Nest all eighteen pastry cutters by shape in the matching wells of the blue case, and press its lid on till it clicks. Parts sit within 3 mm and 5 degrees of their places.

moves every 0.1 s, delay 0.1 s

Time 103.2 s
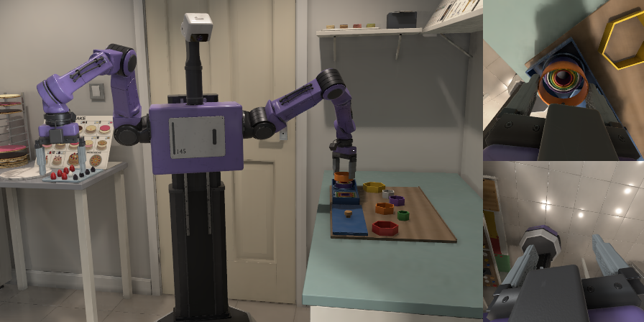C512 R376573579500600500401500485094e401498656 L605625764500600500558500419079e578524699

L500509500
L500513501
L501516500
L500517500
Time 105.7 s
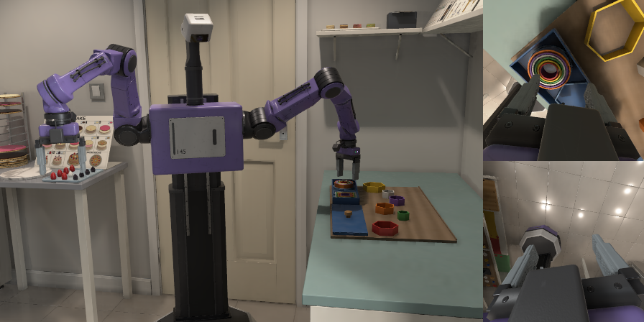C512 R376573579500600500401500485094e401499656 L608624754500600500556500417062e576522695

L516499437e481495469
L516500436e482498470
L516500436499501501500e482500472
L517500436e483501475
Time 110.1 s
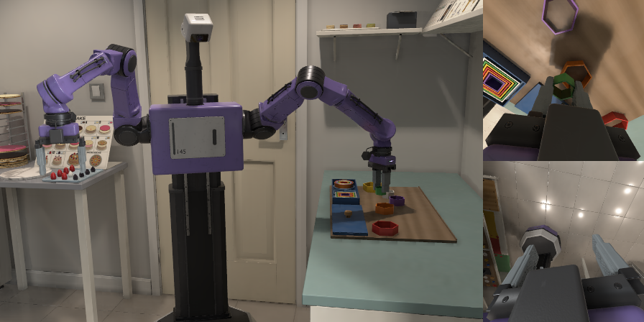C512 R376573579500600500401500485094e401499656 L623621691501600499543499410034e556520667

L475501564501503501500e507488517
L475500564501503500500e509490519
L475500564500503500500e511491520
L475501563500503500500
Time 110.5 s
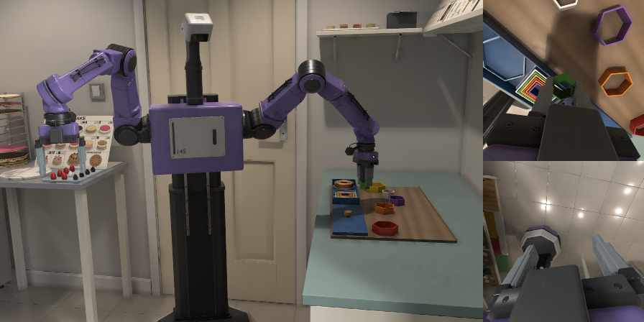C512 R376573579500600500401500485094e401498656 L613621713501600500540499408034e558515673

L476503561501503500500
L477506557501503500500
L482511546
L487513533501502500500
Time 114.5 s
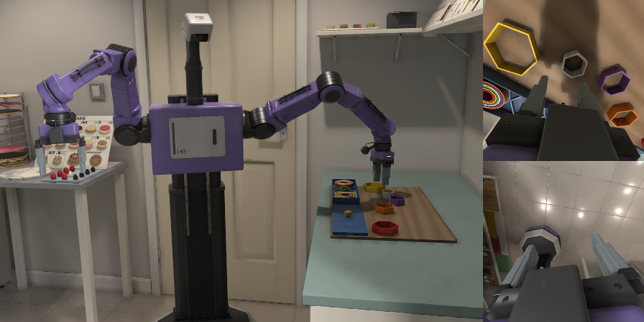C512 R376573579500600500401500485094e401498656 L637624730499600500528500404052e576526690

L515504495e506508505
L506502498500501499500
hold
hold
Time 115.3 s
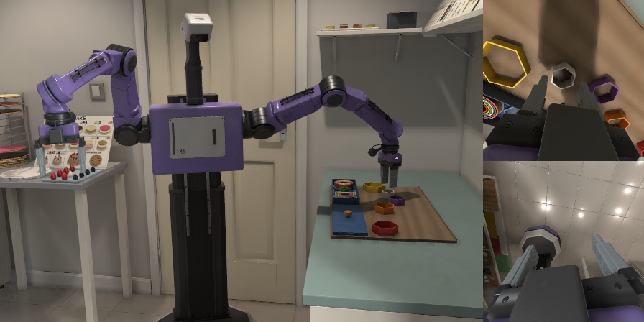C512 R376573579500600500401500485094e401498656 L642627728500600500526500404052e579530692

L500522500
L500516500
L500510500500500500500
L500505500
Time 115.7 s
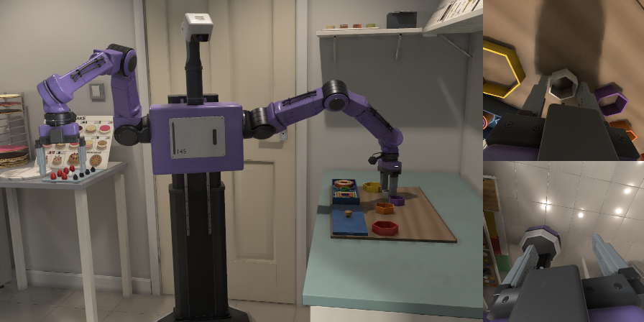C512 R376573579500600500401500485094e401498656 L643635728500600500528500404052e581534694

L500503500500500500484
hold
L500501500
hold
hold
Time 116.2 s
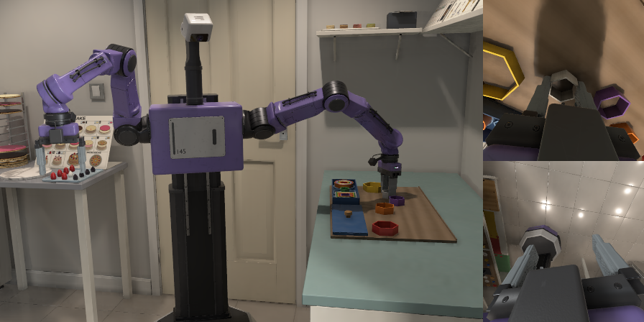C512 R376573579500600500401500485094e401498656 L643635728500600500528500404043e582534694

L500488500500500500490
L499474500
L496462501500499500500
L489461504500498500500
L477471508e484479489
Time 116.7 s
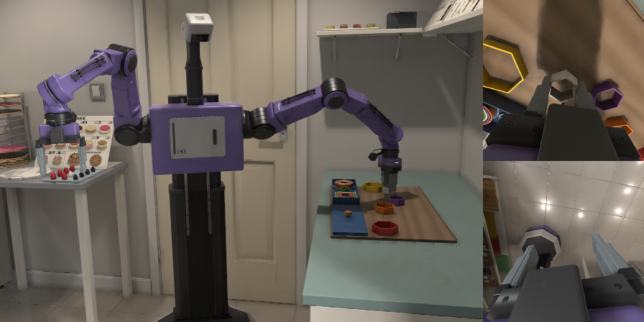C512 R376573579500600500401500485094e401498656 L642629728500600500528500404043e579530693

L465482511500498501500
L454493514500497501500
L448497516
L444500517500497501500
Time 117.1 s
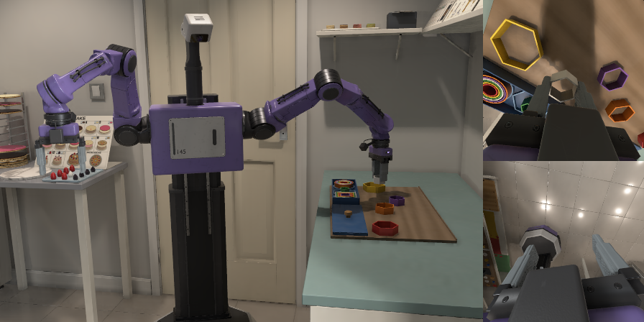C512 R376573579500600500401500485094e401499656 L632621731501600500530500405043e574523689

L444501518e484483493
L447504516500498501500e487487495
L452507515500498500500e491490497
L463511511500498500500e496495502
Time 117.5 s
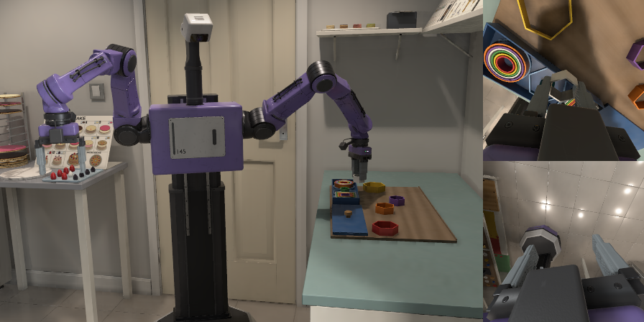C512 R376573579500600500401500485094e401498656 L612621737500600500533500406043e568516686

L474513508
L486510504500499501500
hold
hold
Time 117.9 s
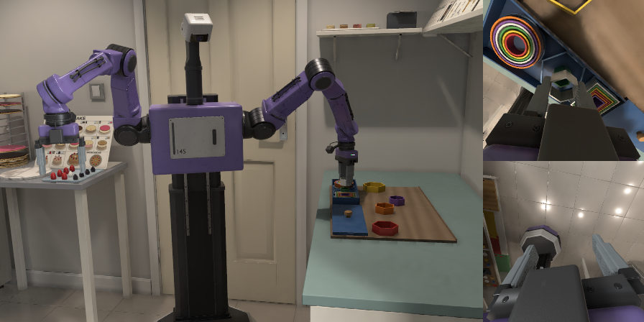C512 R376573579500600500401500485094e401498656 L602625740500600499535499406043e567514687

hold
L500504500
L500509500
L500514500
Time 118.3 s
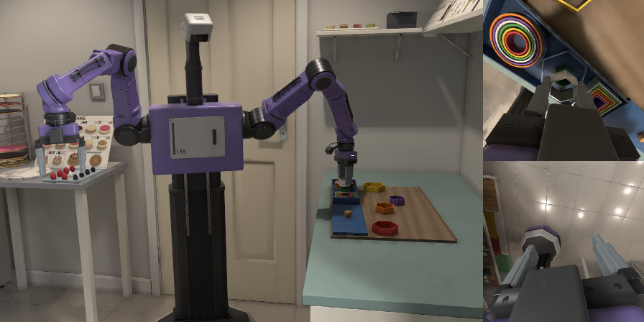C512 R376573579500600500401500485094e401498656 L601626740500600500535500406043e567515687

L500516500501501500500
L500517500
L500517500
L500513500500500500500
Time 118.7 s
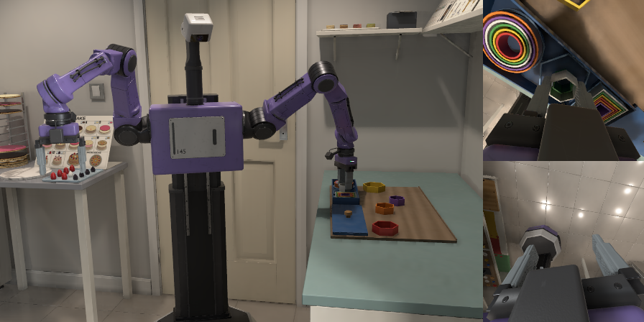C512 R376573579500600500401500485094e401498656 L601631740500600500535500406043e570517689

L500509500
L500505500
hold
hold
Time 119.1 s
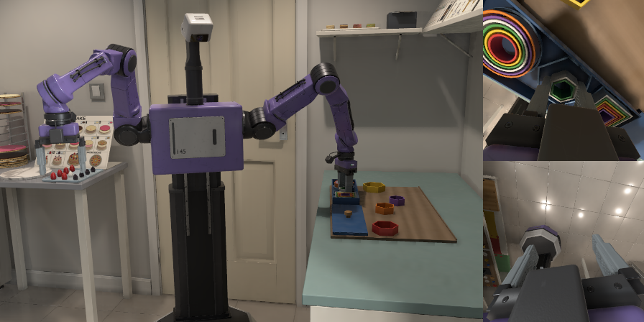C512 R376573579500600500401500485094e401498656 L601634740500600500535500406043e572518690

hold
L499501500500500501510
L499501500500500500505
L500498500500500500500
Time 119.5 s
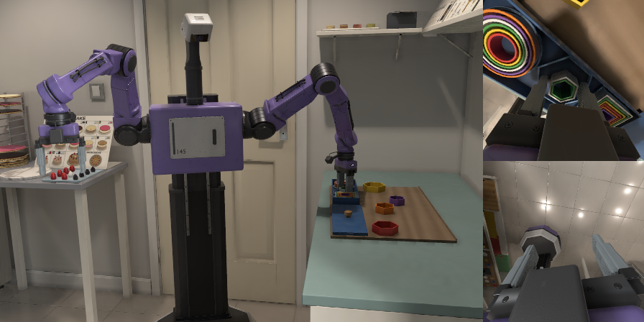C512 R376573579500600500401500485094e401498656 L601635740499600500535500406053e572518691

L500485500
L501472500
L503471497
L507479493
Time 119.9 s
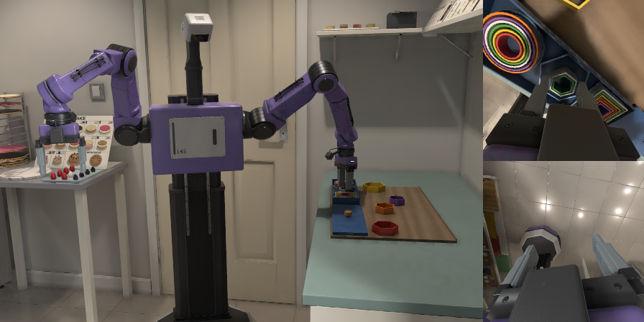C512 R376573579500600500401500485094e401498656 L602629740500600500535500406048e569516689

L517489484
L529493475500500500513e498506487
L539496467e500510486
L543498463e503513487
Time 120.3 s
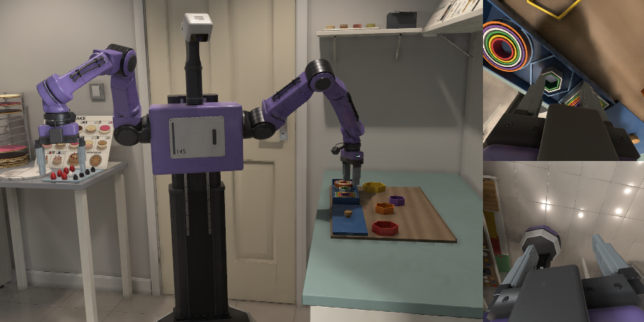C512 R376573579500600500401500485094e401498656 L608624734500600500535500406061e567515686

L544500461
L544500461
L544500461
L545500462
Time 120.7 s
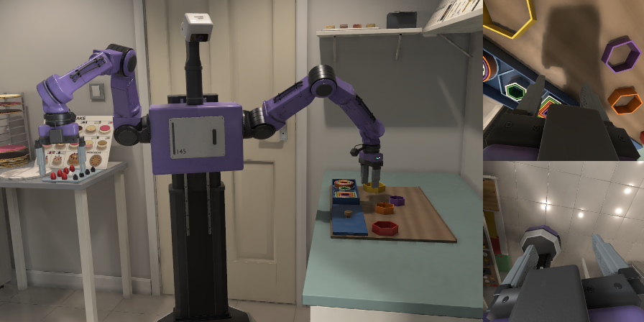C512 R376573579500600500401500485094e401498656 L624624721499600500535501406061e568520682

L543500463
L539500466
L531502472
L523505480
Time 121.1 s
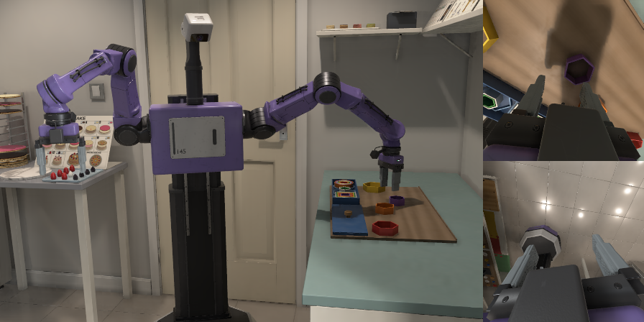C512 R376573579500600500401500485094e401498656 L638624710499600500535501406061e572526681

L512505489
Le502506498
hold
L500499500
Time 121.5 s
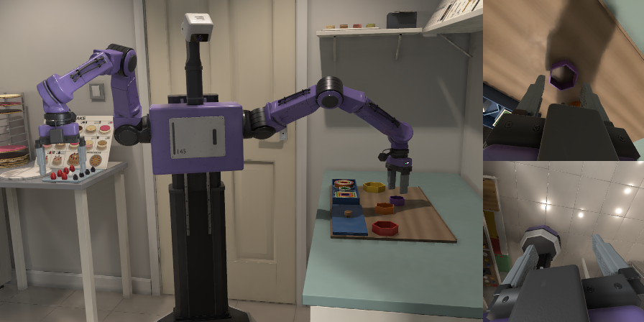C512 R376573579500600500401500485094e401498656 L644626705500600500535500406061e574530682

hold
L500502500
L500510501
L500519501
L500523501
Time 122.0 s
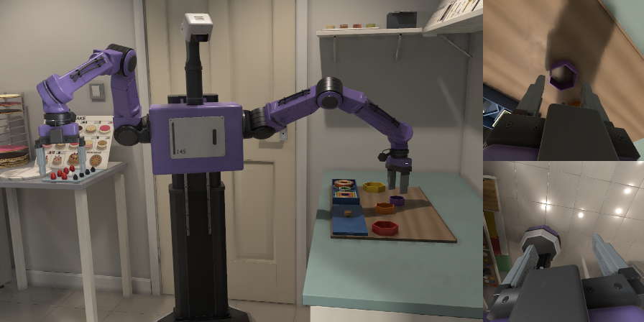C512 R376573579500600500401500485094e401498656 L644627705500600500535500406061e574531681

L501521500
L500516500
L500510500
L499505500
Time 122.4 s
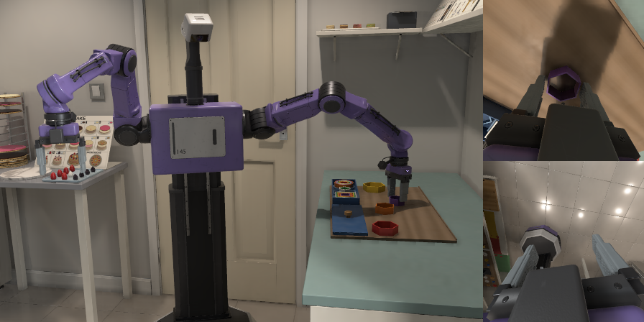C512 R376573579500600500401500485094e401498656 L644634705500600500535500406061e577534682

L500503500500500500484
hold
hold
L500501500
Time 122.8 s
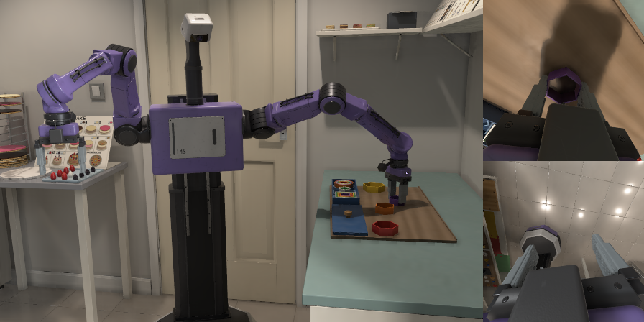C512 R376573579500600500401500485094e401498656 L644636705500600500535500406052e577535682

L500501500500500500491
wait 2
L500487500
L499474501
L497462503
L491462507e486478495
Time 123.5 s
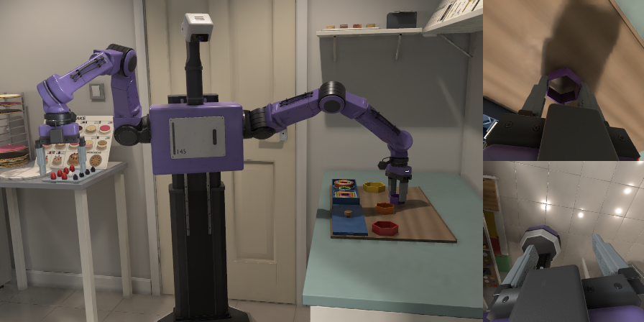C512 R376573579500600500401500485094e401498656 L644632705500600500535500406052e576533682

L481471516e485478495
L471482525e484479496
L462493533e485479500
L458497537e487480502
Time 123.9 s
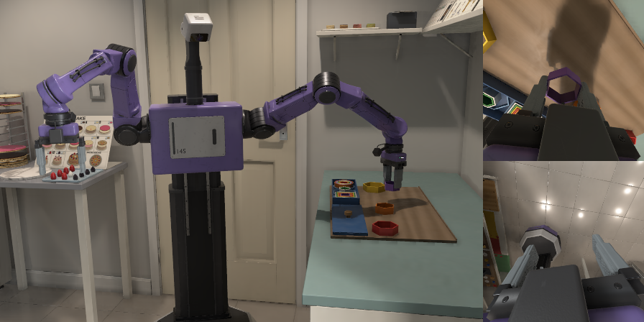C512 R376573579500600500401500485094e401498656 L638621709500600500535500406052e571525681

L455499540e489482503
L454500540
L454501540
L455501539
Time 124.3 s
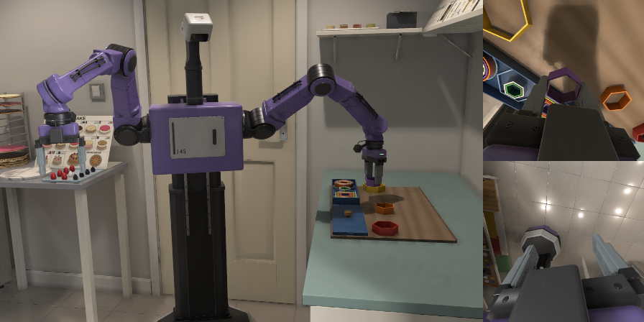C512 R376573579500600500401500485094e401498656 L625620720500600500535500406052e567518682

L457504538
L460507535500499500500e501494510
L469511527
L478513519
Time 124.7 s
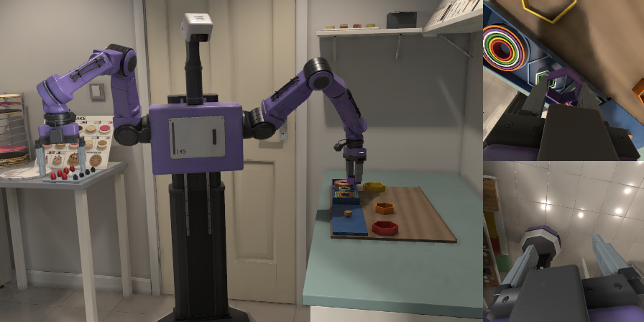C512 R376573579500600500401500485094e401498656 L607622735500600500535500406052e565514685

L489510510
hold
hold
hold
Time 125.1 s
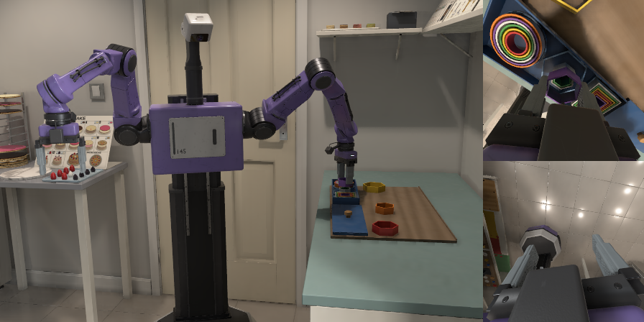C512 R376573579500600500401500485094e401498656 L601625740500600500535500406052e567514688

L500504500500501501500
L500508500
L500514500
L500516500
L500517500
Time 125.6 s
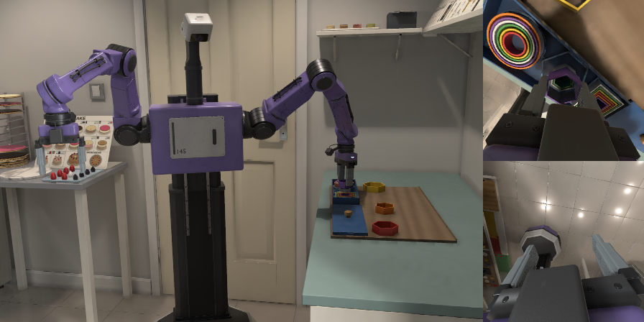C512 R376573579500600500401500485094e401498656 L601627740499600500535500406052e568515688

L499517500
L500513500
L500509500
L500504500
